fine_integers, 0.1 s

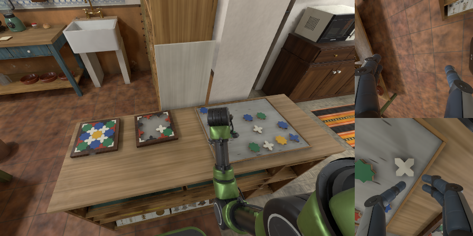R 494 -304 863, -1 2 -100, -57 82 2, 32, tips 0 -25 145, 12 24 147, -12 24 147. L 166 491 650, 13 42 -90, -27 -85 -44, 126, tips 0 75 145, 12 -74 147, -12 -74 146. Base. Head -12 47. Camera 110 -17 1499, 67 -14 -73, -21 -98 0
49400,-30351,86339,9418,-29961,-319,3220,0,-2512,14536,1152,2421,14665,-1152,2416,14671,16568,49140,65032,-26560,4145,-970,12610,0,7504,14508,1152,-7412,14679,-1151,-7378,14648,0,0,0,-2096,8216

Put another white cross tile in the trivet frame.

48326,-33432,86020,7730,-30395,-203,3214,0,-2458,14524,1152,2378,14659,-1151,2373,14665,16572,49143,65031,-26561,4144,-961,12610,0,7522,14500,1151,-7390,14611,-1152,-7390,14617,-3,3,2,-2092,8215
